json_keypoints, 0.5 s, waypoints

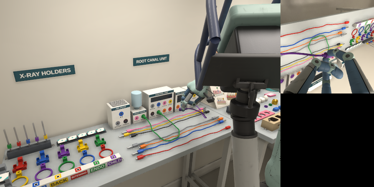R 385 54 189, 31 39 -87, 54 68 49, 19, tips 0 28 101, 12 2 145, -12 1 144. Base. Camera -197 583 553, 83 -44 -36, -47 -88 -2
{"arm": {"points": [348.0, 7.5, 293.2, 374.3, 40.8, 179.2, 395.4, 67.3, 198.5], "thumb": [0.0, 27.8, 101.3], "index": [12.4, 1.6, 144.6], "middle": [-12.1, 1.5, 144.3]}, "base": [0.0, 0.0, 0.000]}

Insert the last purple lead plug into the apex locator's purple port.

{"arm": {"points": [375.4, -71.5, 311.1, 405.0, -58.3, 195.0, 425.4, -49.1, 203.7], "index": [-7.4, -1.4, 134.0], "middle": [7.0, -1.6, 133.7]}, "base": [0.1, 0.0, 0.000]}
